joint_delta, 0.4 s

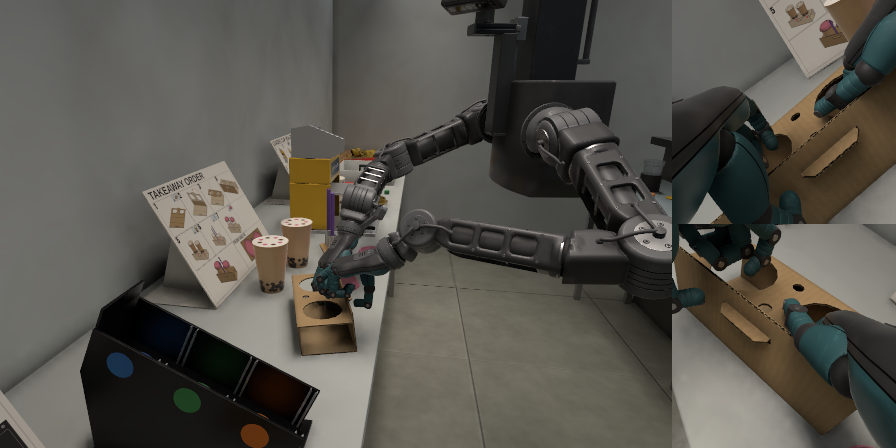R joints 68 -4 -89 69 -123 52 -124, 489 244 789, -27 22 -94, 85 51 -13, 0, tips 54 105 72, 21 103 125, 0 88 123, -13 103 120. L joints -13 64 -3 123 30 -46 39, 504 358 824, 25 -1 -97, -96 8 -25, 28, tips 16 -17 107, 16 -76 107, 7 -44 74, -10 -40 65. Torso joints 272. Camera 515 1173 1246, 0 -96 -30, -100 0 0

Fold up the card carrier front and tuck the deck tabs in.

R490497501484529507482500t501500501i500501500m499500500r498494502 L423413532523363602505500t500500500i500499500m500500500r500499501
